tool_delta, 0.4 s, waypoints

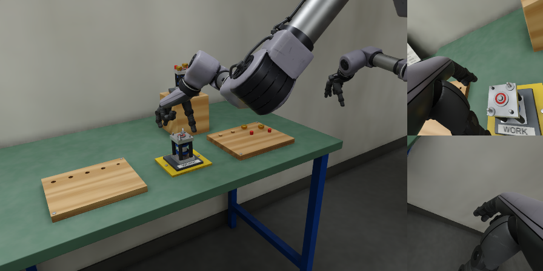R 570 420 1344, 20 97 10, -17 -7 98, 96, tips 15 -12 123, 26 105 124, 5 106 125, -16 106 122, -40 102 103. L -92 365 928, 0 100 0, 88 0 -48, 96, tips 15 12 123, 26 -102 125, 5 -107 125, -11 -40 66, -27 -38 59. Base. Camera 1365, -1 40 92, 100 3 0

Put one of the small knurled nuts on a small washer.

L571517503500500526479t500483501i500510499m500513500r500500500l500500499
